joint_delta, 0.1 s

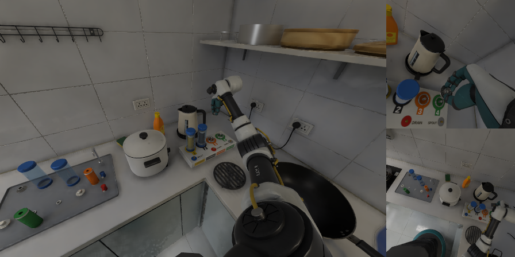R joints 44 60 71 41 -84 9, 478 -680 1077, 0 0 -100, 87 -50 0, 13, tips 14 33 124, 24 63 126, 7 59 124, -10 43 56, -22 42 51. Torso joints 347. Base. Head -45 34. Camera 72 -69 1465, 57 -59 -58, -71 -71 2

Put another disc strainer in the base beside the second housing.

R454504507515536516487t502519493i498489497m500493497r500500500l500500500 B500500500 E500500
